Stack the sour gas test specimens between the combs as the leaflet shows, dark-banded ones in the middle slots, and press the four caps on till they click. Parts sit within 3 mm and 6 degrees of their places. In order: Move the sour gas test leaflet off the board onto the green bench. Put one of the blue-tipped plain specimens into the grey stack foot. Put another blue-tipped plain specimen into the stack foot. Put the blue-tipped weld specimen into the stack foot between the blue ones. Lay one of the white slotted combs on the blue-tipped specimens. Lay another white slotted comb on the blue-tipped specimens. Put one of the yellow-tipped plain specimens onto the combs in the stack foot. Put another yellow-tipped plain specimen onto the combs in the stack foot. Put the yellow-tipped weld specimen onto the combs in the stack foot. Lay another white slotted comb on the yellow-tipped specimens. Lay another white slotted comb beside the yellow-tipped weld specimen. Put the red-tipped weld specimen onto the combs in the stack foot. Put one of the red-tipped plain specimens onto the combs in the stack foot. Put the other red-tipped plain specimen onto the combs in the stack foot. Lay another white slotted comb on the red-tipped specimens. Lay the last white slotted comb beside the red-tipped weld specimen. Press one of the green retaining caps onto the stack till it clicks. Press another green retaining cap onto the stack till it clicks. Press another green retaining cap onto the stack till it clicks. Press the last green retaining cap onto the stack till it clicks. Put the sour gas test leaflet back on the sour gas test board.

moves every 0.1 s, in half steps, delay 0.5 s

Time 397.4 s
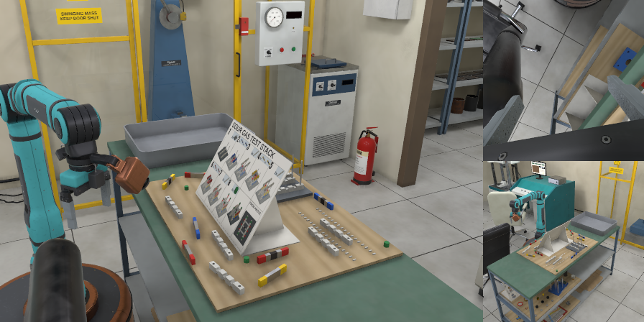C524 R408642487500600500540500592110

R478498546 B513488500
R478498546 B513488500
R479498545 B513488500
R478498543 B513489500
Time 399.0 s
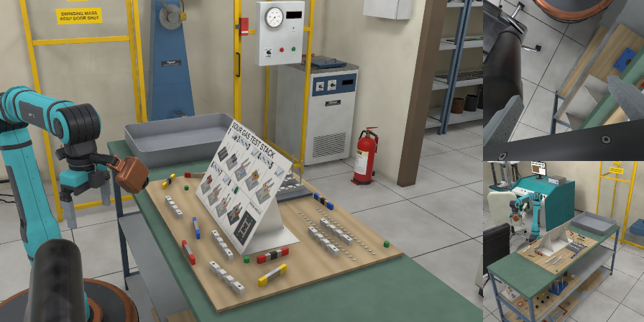C524 R407642487500600500540500592110

R486498527 B508493500
R488498526 B507493500
R487498524 B507494500
R488498521 B506495500
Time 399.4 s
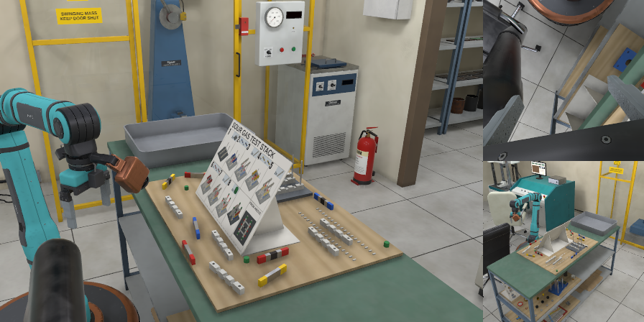C524 R407642487500600500540500592110

R490498520 B506495500
R491498518 B505495500
R492498515 B504496500
R492498515 B504497500
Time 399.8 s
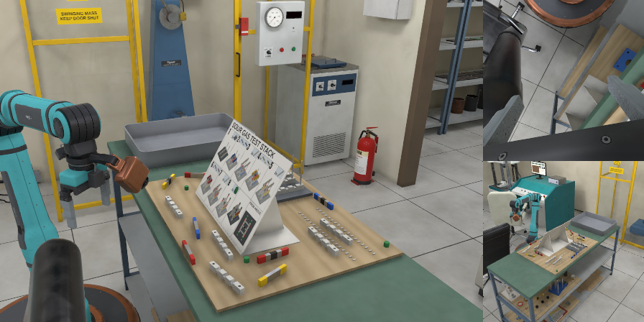C524 R407642487500600500540500592110

R493498512 B503497500
R495498509 B503498500
R494498507 B502498500
hold
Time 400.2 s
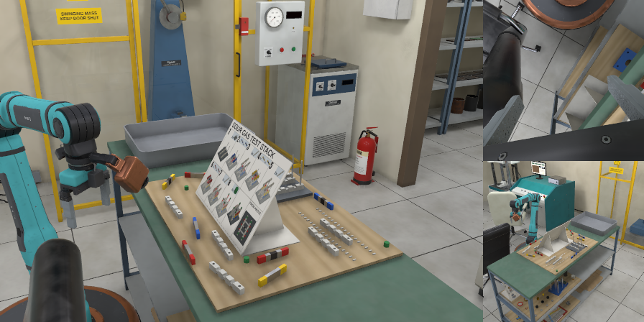C524 R407642487500600500540500592110

R497500504
hold
hold
hold
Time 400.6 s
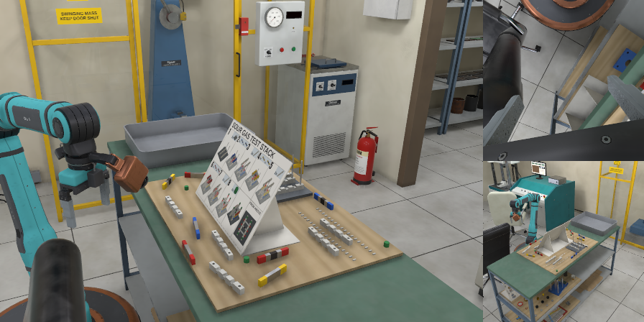C524 R407642488500600500540500592110

R502478504
R508458507500502500500
R524442522500506500500
R541442536500510500460
R565452558500514500460
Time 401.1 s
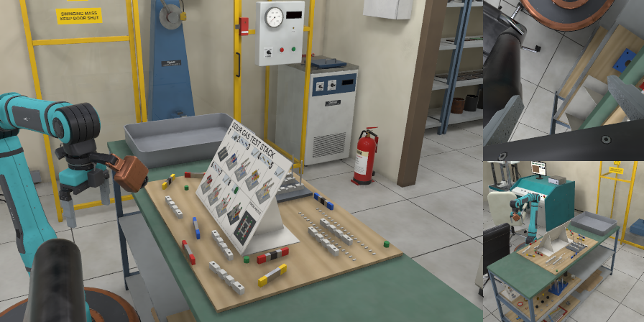C524 R407642488500600500540500592110

R586464574500518500460
R601474587500520500460
R608478593502522499474
R612480595502522499500
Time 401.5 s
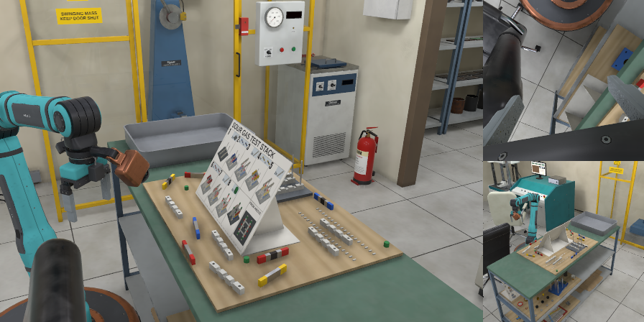C524 R408638489500600500541500591110

R612478597501522497500
R613480599502524499500
R611478600501524497500
R611480600502524499500
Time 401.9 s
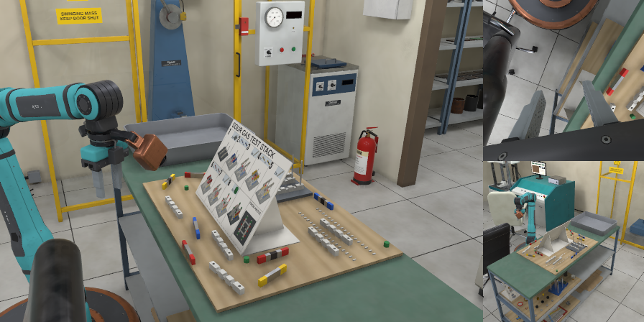C524 R420631499499600499549501587039

R611480598502524499500
R612478597502522499500
R612478597502522499500
R612478597502522499500
